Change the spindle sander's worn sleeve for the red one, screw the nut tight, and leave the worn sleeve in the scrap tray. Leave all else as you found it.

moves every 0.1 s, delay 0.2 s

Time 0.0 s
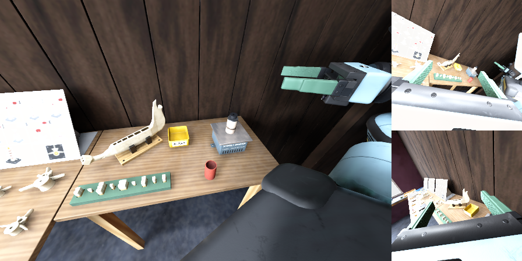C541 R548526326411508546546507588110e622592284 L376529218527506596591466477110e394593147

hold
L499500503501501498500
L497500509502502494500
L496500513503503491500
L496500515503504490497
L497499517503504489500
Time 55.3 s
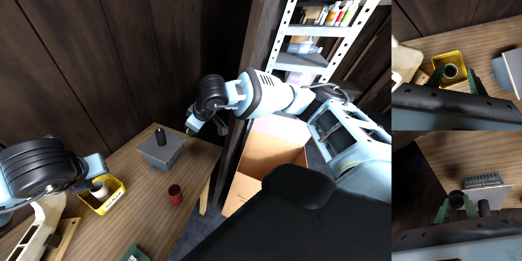C541 R496587349475589538449521417031e587547332 L423592305473586544585500553056e383553226

L549500499500519500500e513500518
L550500498500519500500
L550500498500519500505
L550500498500519499500
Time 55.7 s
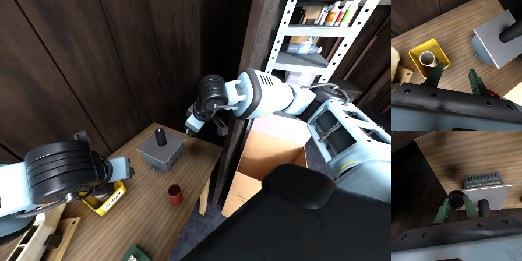C541 R496587349475589538449521417031e587547332 L444591304485586549596500528059e388551233

L549500498500519499503
L549500498500519500500
L548501498500519500500e522498520
L542504498500516500500
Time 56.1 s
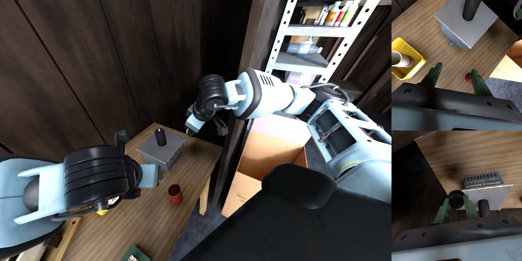C541 R496587349475589538449521417031e587547332 L466591303500586551600500500067e395552242

L532507498500512500500
L519510499500507499500
L508511499500503499500
L501508500
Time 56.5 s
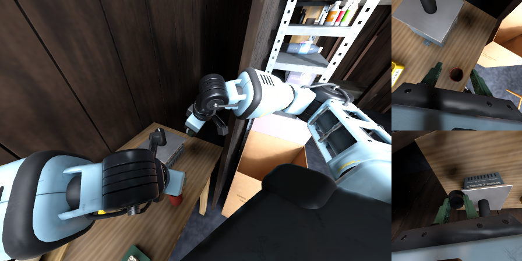C541 R496587349475589538448521417031e586547332 L482593303510586550598501478067e404552249

hold
hold
L500501500
L500507500
L500514500500500500496
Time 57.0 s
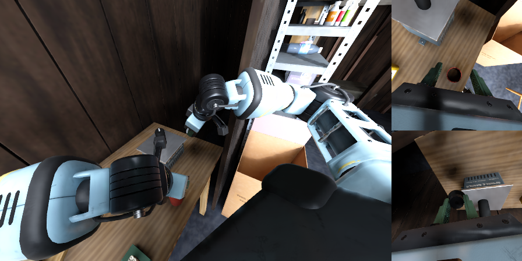C541 R496587349475589538449521417031e587547332 L483595303512586550597500477067e404554250

L500520500
L500524500500500500497
L500525501
L500524500
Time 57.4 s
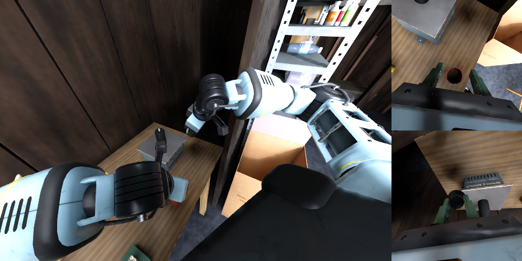C541 R496587349475589538449521417031e587547332 L483599303511586550597500477063e404558249

L500520500e500509498
L499516500
L500508500
hold
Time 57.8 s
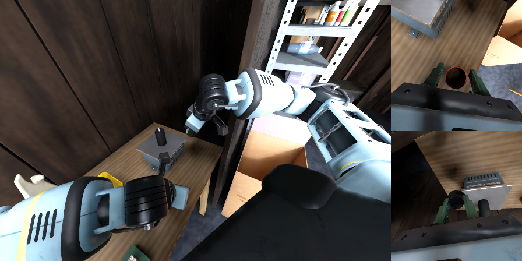C541 R496587349475589538449521417031e587547332 L483611303511586550597500477060e405563249

L500500500
L500500500500501500494
hold
L500500500500500500494
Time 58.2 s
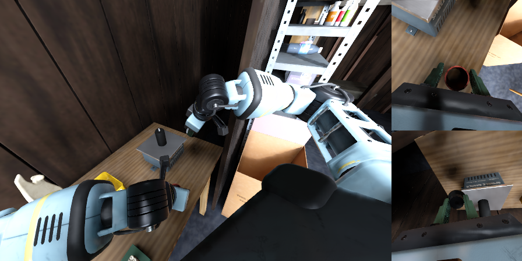C541 R496587349475589538449521417031e587547332 L483613303511586550597500477060e405564248

L500500500500499500494
hold
L500500500500500500494
hold
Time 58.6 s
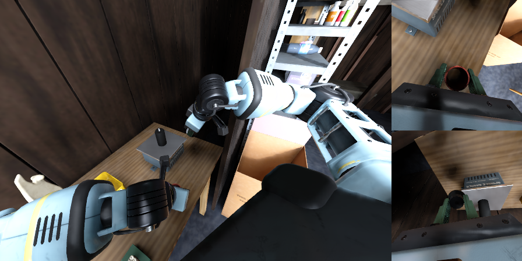C541 R496587349475589538449521417031e587547332 L483613303511586550597500477048e405564248

L500500500500500500494
hold
L500500500500500500494
hold
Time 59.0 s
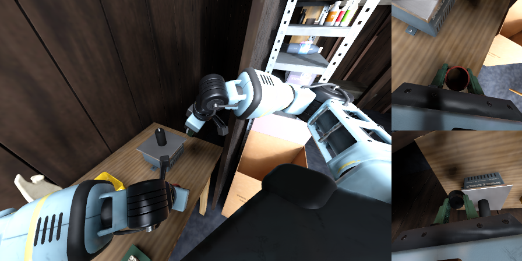C541 R496587349475589538449521417031e587547332 L483613303511586550597500477042e405564248

hold
L499492501
L499482503
L498471506
L497463509
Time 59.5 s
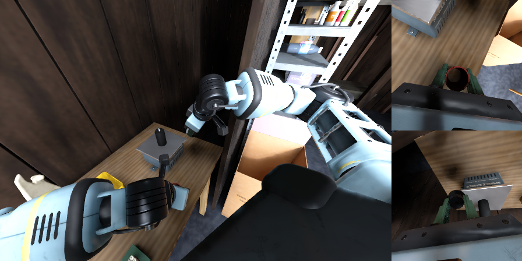C541 R496587349475589538449521417031e587547332 L483612303511586550597500477041e405564248

L494459514500499500500e501473504
L492457520500498500500e502471504
L490457526500497500500
L489460530500497500500
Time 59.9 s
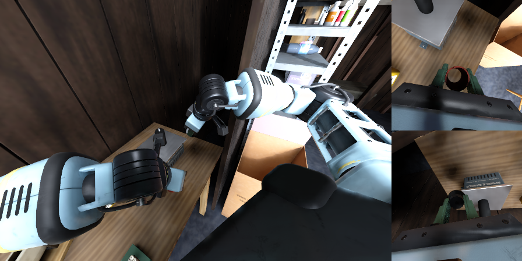C541 R496587349475589538449521417031e587547332 L481595308511586550598500478041e404555250

L488462532500497500500
L487462533501496500500
L485466535501495500500
L484472539500495501500
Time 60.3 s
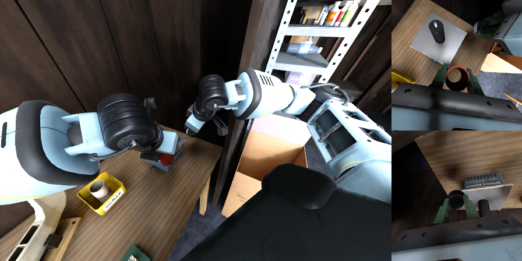C541 R496587349475589538448521417031e586547332 L476577321509586550598500482041e407545252

L483481543500496501500
L482489545501495500500
L483497542501495500500
L486502535501496500500
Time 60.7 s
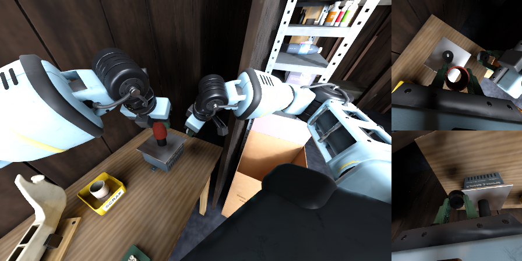C541 R496587349475589538448521417031e586547332 L469567338505586550599500489041e414538255

L492507521
L496510509
L499508502
hold
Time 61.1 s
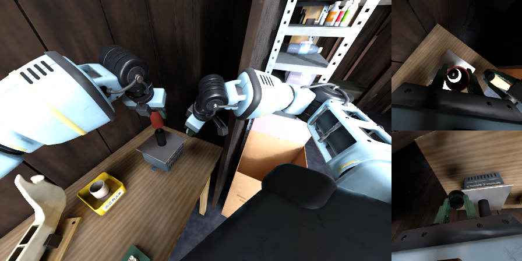C541 R496587349475589538449521417031e586547332 L464568350503586550600500494041e421538259

hold
L500500500
hold
L500502500
L500505500
L500506500
